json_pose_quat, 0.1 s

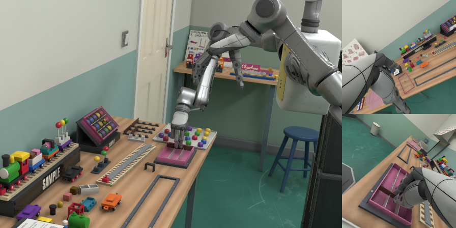R 508 -200 37, 1 8 -100, 12 99 8, 0, tips 18 44 134, 26 57 136, 7 58 135, -11 46 60. L 350 541 506, 0 0 -100, -100 0 0, 104, tips 9 10 133, 25 -112 135, 6 -113 135, -11 -113 131. Base. Camera 324 1904 802, 11 -95 -28, -99 -13 8
{"right": {"position": [0.508, -0.200, 0.037], "rotation": [0.002, 0.062, 0.997, 0.038], "gripper": 0.000, "thumb": [0.018, 0.044, 0.134], "index": [0.026, 0.057, 0.136], "middle": [0.007, 0.058, 0.135], "ring": [-0.011, 0.046, 0.060]}, "left": {"position": [0.350, 0.541, 0.506], "rotation": [0.001, 0.707, -0.707, 0.000], "gripper": 0.104, "thumb": [0.009, 0.010, 0.133], "index": [0.025, -0.112, 0.135], "middle": [0.006, -0.113, 0.135], "ring": [-0.011, -0.113, 0.131]}, "base": [0.000, 0.000, 0.000]}

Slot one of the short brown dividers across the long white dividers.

{"right": {"position": [0.508, -0.201, 0.032], "rotation": [0.003, 0.062, 0.997, 0.038], "thumb": [0.016, 0.060, 0.128], "index": [0.024, 0.048, 0.133], "middle": [0.006, 0.052, 0.132]}}
